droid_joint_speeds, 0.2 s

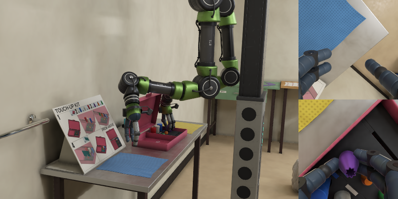R joints -14 -15 95 -35 -70 -119, 355 -214 893, -19 -6 -98, -75 65 10, 19, tips 0 -20 145, 12 16 147, -12 16 147. L joints 35 -9 108 -40 -100 -92, 301 459 1003, 0 -1 -100, -64 77 -1, 50, tips 0 34 145, 12 -33 147, -12 -33 147. Torso joints 844. Base. Camera -248 1765 1418, 34 -92 -17, -94 -35 2

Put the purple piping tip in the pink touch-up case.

[0.01, 0.01, -0.06, -0.01, 0.04, 0.02, 0.96, 0.000, 0.000, 0.000, 0.000, 0.000, 0.000, 0.000, 0.000, 0.000, 0.00, 0.00, 0.00, 0.00, 0.00, 0.00, 0.60, 0.000, 0.000, 0.000, 0.000, 0.000, 0.000, 0.000, 0.000, 0.000, 0.000, 0.000, 0.000, 0.00]
